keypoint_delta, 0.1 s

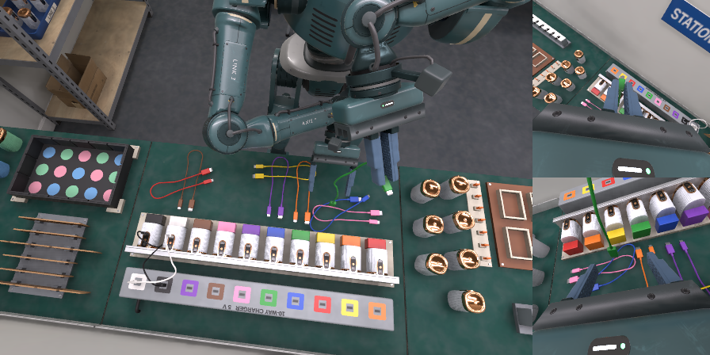R 163 733 234, -10 60 -79, -99 1 13, 86. L 173 403 152, 24 64 -73, -94 -2 -33, 11. Base. Camera 825, -1 94 34, 100 1 0

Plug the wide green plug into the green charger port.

R511500476454500503526500500 L500500500510500504490500496
